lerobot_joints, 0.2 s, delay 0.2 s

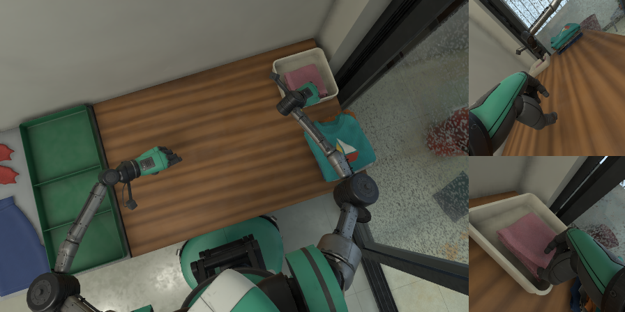R joints 55 49 -52 76 23 -86 97, 592 -453 44, 9 -4 -100, 27 -96 6, 19, tips 15 23 125, 15 70 125, 6 44 74, -10 41 66, -21 39 60. L joints 68 50 -77 92 129 -44 -76, 498 61 94, 9 -40 -91, -5 91 -41, 21, tips 15 -21 125, 15 -72 125, 6 -43 75, -10 -40 66, -22 -39 60. Torso joints 246. Base. Camera 284 -84 1164, 16 -6 -99, -32 -95 0
{"right_j1.pos": 55.3, "right_j2.pos": 49.1, "right_j3.pos": -52.0, "right_j4.pos": 75.6, "right_j5.pos": 23.3, "right_j6.pos": -86.2, "right_j7.pos": 96.5, "right_grip.pos": 19, "right_thumb_x.pos": 14.7, "right_thumb_y.pos": 23.3, "right_thumb_z.pos": 124.6, "right_index_x.pos": 15.5, "right_index_y.pos": 70.3, "right_index_z.pos": 125.3, "right_middle_x.pos": 5.8, "right_middle_y.pos": 43.6, "right_middle_z.pos": 74.0, "right_ring_x.pos": -9.5, "right_ring_y.pos": 40.5, "right_ring_z.pos": 66.1, "right_little_x.pos": -21.3, "right_little_y.pos": 38.8, "right_little_z.pos": 59.5, "left_j1.pos": 68.4, "left_j2.pos": 50.5, "left_j3.pos": -77.4, "left_j4.pos": 92.5, "left_j5.pos": 129.0, "left_j6.pos": -44.4, "left_j7.pos": -75.8, "left_grip.pos": 22, "left_thumb_x.pos": 15.1, "left_thumb_y.pos": -21.3, "left_thumb_z.pos": 124.5, "left_index_x.pos": 15.1, "left_index_y.pos": -72.4, "left_index_z.pos": 125.3, "left_middle_x.pos": 6.0, "left_middle_y.pos": -43.1, "left_middle_z.pos": 74.6, "left_ring_x.pos": -9.5, "left_ring_y.pos": -39.8, "left_ring_z.pos": 65.8, "left_little_x.pos": -21.5, "left_little_y.pos": -39.0, "left_little_z.pos": 59.5, "t1.pos": 246.5, "forward.pos": 0.0, "left.pos": 0.0, "turn_left.pos": 0.0}

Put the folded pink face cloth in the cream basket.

{"right_j1.pos": 54.9, "right_j2.pos": 48.6, "right_j3.pos": -52.1, "right_j4.pos": 74.3, "right_j5.pos": 23.1, "right_j6.pos": -85.1, "right_j7.pos": 96.5, "right_grip.pos": 20, "right_thumb_x.pos": 14.8, "right_thumb_y.pos": 23.1, "right_thumb_z.pos": 124.6, "right_index_x.pos": 15.3, "right_index_y.pos": 70.4, "right_index_z.pos": 125.3, "right_middle_x.pos": 5.7, "right_middle_y.pos": 43.5, "right_middle_z.pos": 74.0, "right_ring_x.pos": -9.5, "right_ring_y.pos": 40.6, "right_ring_z.pos": 66.2, "right_little_x.pos": -21.0, "right_little_y.pos": 38.7, "right_little_z.pos": 59.3, "left_j1.pos": 68.4, "left_j2.pos": 50.5, "left_j3.pos": -77.4, "left_j4.pos": 92.5, "left_j5.pos": 128.9, "left_j6.pos": -44.4, "left_j7.pos": -75.8, "left_grip.pos": 23, "left_thumb_x.pos": 15.2, "left_thumb_y.pos": -20.7, "left_thumb_z.pos": 124.8, "left_index_x.pos": 15.0, "left_index_y.pos": -71.9, "left_index_z.pos": 125.3, "left_middle_x.pos": 6.0, "left_middle_y.pos": -43.1, "left_middle_z.pos": 74.7, "left_ring_x.pos": -9.5, "left_ring_y.pos": -39.8, "left_ring_z.pos": 65.8, "left_little_x.pos": -20.6, "left_little_y.pos": -39.1, "left_little_z.pos": 59.4, "t1.pos": 246.5, "forward.pos": 0.0, "left.pos": 0.0, "turn_left.pos": 0.0}
